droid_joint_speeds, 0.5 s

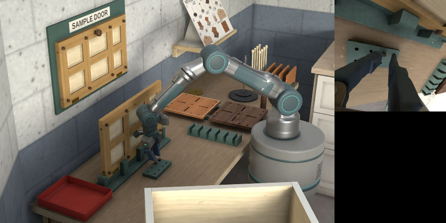R joints -39 52 82 -17 59 -129, 530 322 70, -1 -32 -95, -4 -95 32, 21. Torso joints 136. Base. Camera -473 2214 1310, 40 -81 -43, -90 -45 0

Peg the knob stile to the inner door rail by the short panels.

[0.00, 0.07, -0.02, -0.01, -0.04, -0.01, 0.77, 0.000, 0.000, 0.000, 0.000]
